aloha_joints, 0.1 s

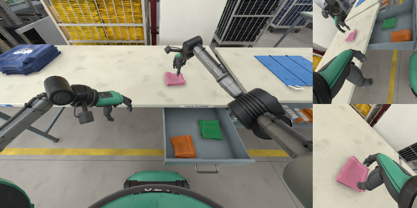R joints 69 15 -44 58 32 -68 23, 713 -128 890, 0 1 -100, 100 8 0, 64, tips 15 8 125, 24 86 126, 6 86 125, -10 40 66, -21 39 60. L joints 16 58 -15 137 64 -73 0, 380 156 900, -1 0 -100, -65 76 1, 67, tips 15 -6 124, 24 -88 125, 6 -88 125, -10 -40 66, -21 -39 60. Torso joints 238. Base. Head 0 45. Camera 137 0 1282, 61 0 -79, 0 -100 0
[0.275, 1.008, -0.261, 2.389, 1.122, -1.269, -0.003, 0.69, 0.015, -0.006, 0.124, 0.024, -0.088, 0.125, 0.006, -0.088, 0.125, -0.010, -0.040, 0.066, -0.021, -0.039, 0.060, 1.197, 0.260, -0.760, 1.012, 0.555, -1.188, 0.401, 0.67, 0.015, 0.008, 0.125, 0.024, 0.086, 0.126, 0.006, 0.086, 0.125, -0.010, 0.040, 0.066, -0.021, 0.039, 0.060, 0.238, 0.000, 0.000, 0.000, 0.001, 0.779]

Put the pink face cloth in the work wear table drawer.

[0.273, 1.007, -0.262, 2.387, 1.121, -1.268, -0.004, 0.70, 0.014, -0.006, 0.125, 0.024, -0.088, 0.125, 0.006, -0.088, 0.125, -0.010, -0.040, 0.066, -0.021, -0.039, 0.060, 1.238, 0.231, -0.808, 0.914, 0.580, -1.123, 0.403, 0.67, 0.015, 0.007, 0.125, 0.024, 0.086, 0.126, 0.006, 0.086, 0.125, -0.010, 0.040, 0.066, -0.020, 0.039, 0.060, 0.239, 0.000, 0.000, 0.000, 0.001, 0.778]
